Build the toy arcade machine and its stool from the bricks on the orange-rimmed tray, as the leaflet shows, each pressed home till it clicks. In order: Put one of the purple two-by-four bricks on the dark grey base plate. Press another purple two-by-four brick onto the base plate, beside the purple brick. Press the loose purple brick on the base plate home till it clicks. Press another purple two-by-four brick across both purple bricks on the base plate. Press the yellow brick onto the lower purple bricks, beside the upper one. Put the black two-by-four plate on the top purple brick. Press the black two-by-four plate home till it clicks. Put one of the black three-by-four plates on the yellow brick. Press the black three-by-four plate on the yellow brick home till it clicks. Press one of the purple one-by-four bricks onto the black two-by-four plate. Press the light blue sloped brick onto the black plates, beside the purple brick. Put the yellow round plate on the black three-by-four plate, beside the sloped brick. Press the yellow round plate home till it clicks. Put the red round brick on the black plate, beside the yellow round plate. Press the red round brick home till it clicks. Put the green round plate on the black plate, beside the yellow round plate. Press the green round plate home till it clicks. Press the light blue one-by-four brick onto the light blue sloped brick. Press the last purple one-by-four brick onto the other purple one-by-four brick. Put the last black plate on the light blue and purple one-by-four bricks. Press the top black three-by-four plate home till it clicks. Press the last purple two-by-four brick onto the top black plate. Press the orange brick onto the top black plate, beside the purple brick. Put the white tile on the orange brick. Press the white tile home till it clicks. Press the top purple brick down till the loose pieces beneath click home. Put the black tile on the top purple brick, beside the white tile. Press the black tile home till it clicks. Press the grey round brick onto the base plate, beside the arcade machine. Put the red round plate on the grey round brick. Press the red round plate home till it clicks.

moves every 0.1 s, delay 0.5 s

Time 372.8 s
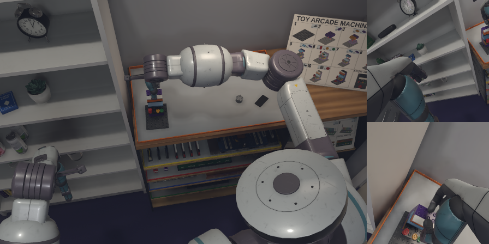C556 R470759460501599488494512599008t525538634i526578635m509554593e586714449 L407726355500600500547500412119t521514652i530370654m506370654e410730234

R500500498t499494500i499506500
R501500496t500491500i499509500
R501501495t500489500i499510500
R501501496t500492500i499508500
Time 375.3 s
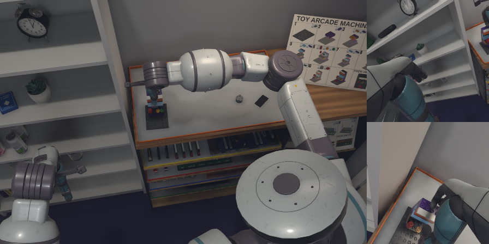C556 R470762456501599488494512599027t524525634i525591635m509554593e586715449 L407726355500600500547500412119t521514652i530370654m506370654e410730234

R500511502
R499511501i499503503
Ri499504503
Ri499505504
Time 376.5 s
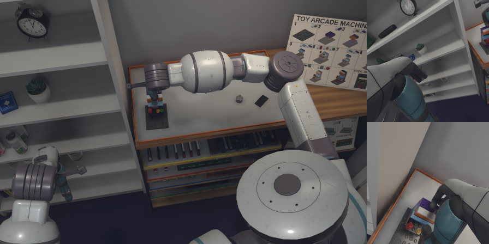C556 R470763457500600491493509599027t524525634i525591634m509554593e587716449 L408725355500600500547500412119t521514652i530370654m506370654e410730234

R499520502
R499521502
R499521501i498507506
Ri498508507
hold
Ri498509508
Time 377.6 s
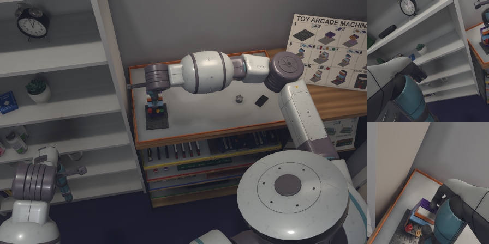C556 R470763458500600492493508599027t524525634i525590633m509554593e587717450 L408725354500600500547500412119t521514652i530370654m506370654e410730234

R500513500
R500510500e500500500
R500507500i498511507
R500505501
R500503502i498510504
R500500502i499509503
R501497501i500505500
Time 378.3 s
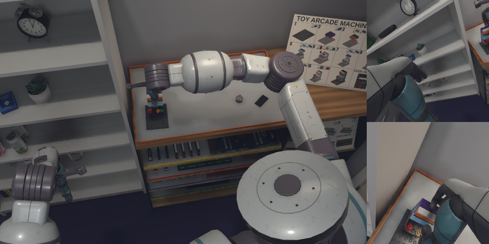C556 R470762457500600491493509599027t524525634i524591636m509554593e587716449 L408725354500600500547500412119t521514652i530370654m506370654e410730233

R501495501i500500498
R501493500i500497497
R500495500i501494497
Ri501494497
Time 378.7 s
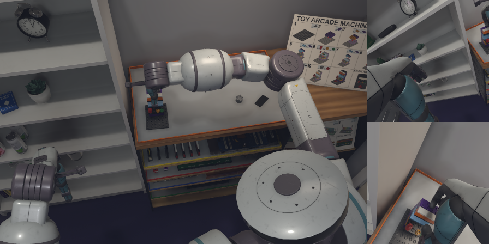C556 R470761457501599490493510599031t524525634i523598640m509554593e586714449 L407726355500600500547500412119t521514652i530370654m506370654e410730234

Ri501495498
hold
R500500500i500499499
R504498500500499500500t500501500i500497500
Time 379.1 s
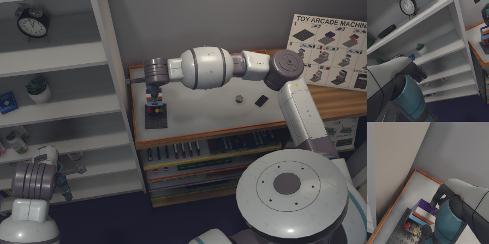C556 R470759457501599488493512599030t524525634i524597638m509554593e587714449 L408725355500600500547500412119t521514652i530370654m506370654e410730234

R511494502500498500500t500503500i501496500
R524493505501496500500t500504500i501495500
R538496507502493501500t500505500i501495500e544500508
R550501509502491501500e558504509
R557505510502490500500t500503500i500498500e565505507
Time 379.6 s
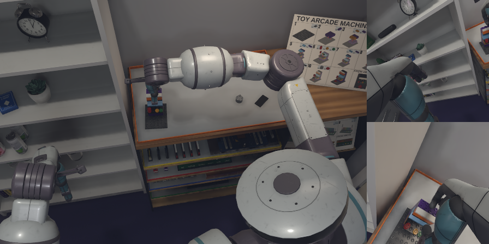C556 R470759457501599488493512599028t524525634i524592635m509554593e587714449 L407726355500600500547500412119t521514652i530370654m506370654e410730234

R559508511502489500500t500499499i500499499e567509504
R558509511502489500500t500501499i500497499m500500498e570511501
R559511510501489501500i499500500m499500500e571514496
R559510510501489501500t500501500i500499500m499500500
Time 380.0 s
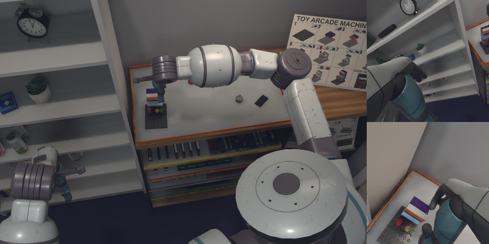C556 R481757459501600491486509599020t524529634i526586635m509554593e603714451 L407726355500600500547500412119t521514652i530370654m506370654e410730234

R560510511502489501500i500501500m500500501
R560510511502489500500i500501500
R559510511502489500500e571514478
R559511510501489501500
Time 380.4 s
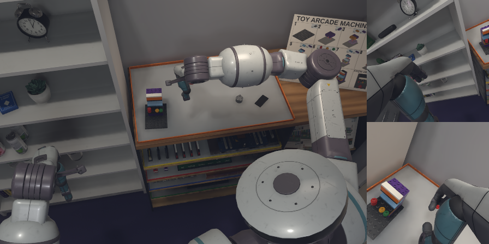C556 R504760463502600495471506596018t524531633i526583635m509554592e630718451 L407726355500600501547500412119t521514652i530370654m506370654e410730234

R559510510501489501500
R560511510501489501500
R559510512502489502500
R559510511501489502500
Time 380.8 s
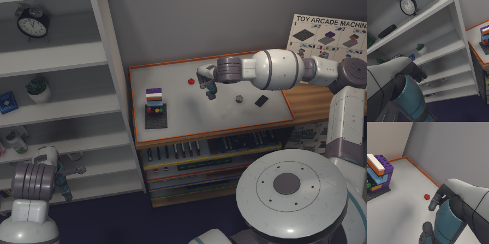C556 R528764467501600498456502590017t524531633i526584635m508554593e658725444 L408726355500600501547500412119t521514652i530370654m506370654e410730234

R558510511501489502500
R556509510501490502500
R550509509501491502500
R542507507501492501500
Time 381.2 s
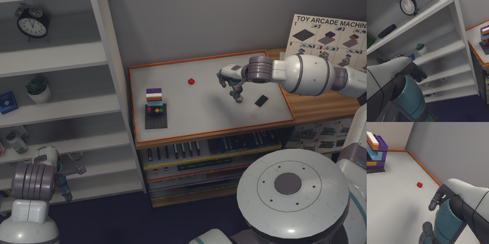C556 R552768471500600501443499582018t524531633i526585635m508554593e685731430 L407726355500600501547500412119t521514652i530370654m506370654e410731234

R532505506501494501500
R523504505500496500500
R514503503500498500500
hold
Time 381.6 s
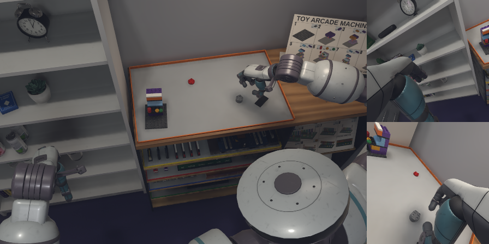C556 R575772475497600504431495572018t524531633i526585635m508554593e704735412 L408726355500600501547500412119t521514652i530370654m506370654e410730234

hold
hold
hold
R499508498
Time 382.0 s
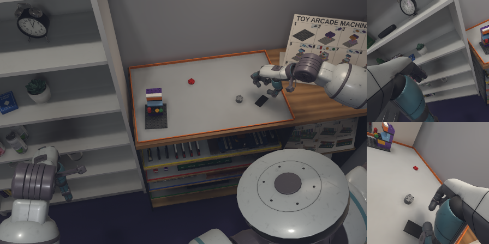C556 R587774477495600505426494567018t524531633i526585635m508554593e710736403 L408726355500600500547500412119t521514652i530370654m506370654e410730234

R498517497
R497525496
R497527496
R498527497
